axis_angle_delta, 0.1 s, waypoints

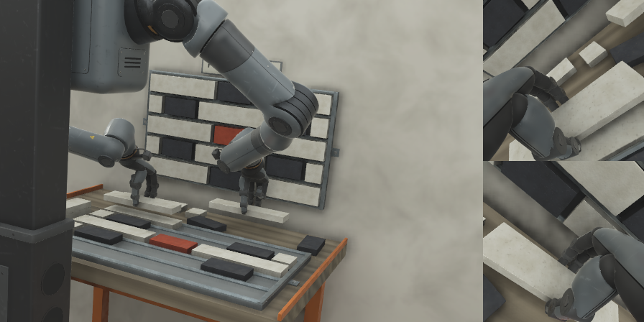R 558 -232 61, -1 0 -100, 100 -2 -1, 49, tips 17 14 124, 26 79 125, 6 79 125, -13 41 58. L 442 48 56, 2 0 -100, -100 3 -2, 49, tips 16 -15 124, 27 -80 125, 6 -80 125, -13 -41 57. Base. Camera -889 -742 489, 92 35 -19, 37 -92 10

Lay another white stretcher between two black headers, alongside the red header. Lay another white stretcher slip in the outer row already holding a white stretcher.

right position: -2.7 -1.7 3.1; rotation: -0.57 -0.78 0.24 0.4; gripper: 3.4; thumb: 0.2 1.6 -0.2; index: -0.1 -0.8 -0.1; middle: 0.0 -0.9 -0.2; ring: 0.0 0.0 -0.1
left position: -4.9 -4.0 1.0; rotation: -0.04 0.94 -0.34 0.6; gripper: 3.4; thumb: 0.2 -1.6 -0.2; index: -0.1 0.9 -0.1; middle: 0.0 0.9 -0.2; ring: 0.0 0.0 -0.1
base: 0.0 0.0 0.0
